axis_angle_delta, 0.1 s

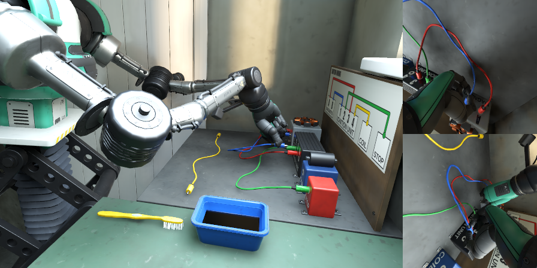R 616 -45 70, 54 -39 -74, 25 92 -30, 2, tips 18 34 107, 18 57 108, 7 45 63, -10 43 56, -22 42 51. L 696 143 38, 81 34 -48, 20 62 76, 0, tips 18 -37 106, 20 -51 108, 6 -45 63, -11 -42 56, -22 -42 51. Base. Camera 326 -691 329, 10 94 -32, 99 -10 1

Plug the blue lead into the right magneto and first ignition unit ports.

right position: 0.0 0.0 0.0; gripper: 0.0; thumb: 0.1 0.8 -0.4; index: 0.1 -0.7 -0.4; middle: 0.0 0.0 0.1; ring: 0.1 0.0 0.0; little: 0.1 0.0 0.0
left position: 0.9 -0.4 0.2; rotation: -0.08 -0.77 -0.63 0.2; thumb: 0.1 -1.5 -0.8; index: 0.2 1.4 -0.9; middle: 0.0 0.1 0.1; ring: 0.0 0.0 0.0; little: 0.1 0.1 0.1
base: 0.0 0.0 0.0
